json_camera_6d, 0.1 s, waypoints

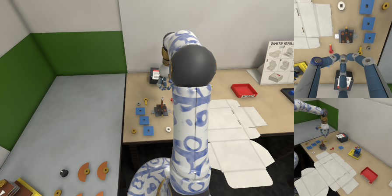R 102 -62 758, 0 68 73, -90 -32 30, 20, tips 0 -18 147, 16 10 146, -15 9 146. Base. Head -15 47. Camera 691, 0 -68 -73
{"arm": {"position": [0.102, -0.062, 0.758], "rotation": [-0.443, 0.655, -0.612, -0.896, -0.324, 0.303], "gripper": 0.020, "thumb": [0.000, -0.018, 0.147], "index": [0.016, 0.010, 0.146], "middle": [-0.015, 0.009, 0.146]}, "base": [0.000, 0.000, 0.000], "head": [-0.258, 0.822]}

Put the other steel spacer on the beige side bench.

{"arm": {"position": [0.128, -0.078, 0.827], "rotation": [-0.443, 0.657, -0.610, -0.896, -0.324, 0.302], "gripper": 0.005, "thumb": [0.000, -0.012, 0.145], "index": [0.009, 0.005, 0.143], "middle": [-0.009, 0.005, 0.143]}, "base": [0.000, 0.000, 0.000], "head": [-0.258, 0.822]}
